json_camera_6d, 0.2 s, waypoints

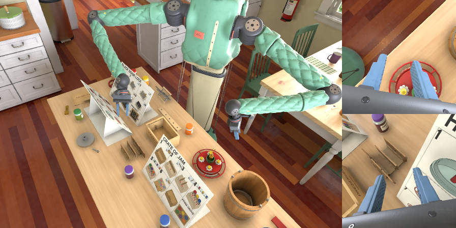R -304 0 1427, -2 100 8, -100 -2 -4, 46. L 392 120 1334, 29 74 61, -35 67 -65, 40. Base. Camera 2053, 5 -68 -73
{"right": {"position": [-0.304, 0.000, 1.427], "rotation": [0.043, 0.081, -0.996, -0.999, -0.017, -0.045], "gripper": 0.046}, "left": {"position": [0.392, 0.120, 1.334], "rotation": [0.892, 0.025, -0.452, -0.350, 0.671, -0.654], "gripper": 0.040}, "base": [0.000, 0.000, 0.000]}

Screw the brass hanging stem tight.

{"right": {"position": [-0.304, -0.001, 1.426], "rotation": [0.043, 0.081, -0.996, -0.999, -0.017, -0.044], "gripper": 0.046}, "left": {"position": [0.449, 0.102, 1.351], "rotation": [0.757, 0.047, -0.652, -0.546, 0.593, -0.592], "gripper": 0.040}, "base": [0.000, 0.000, 0.000]}
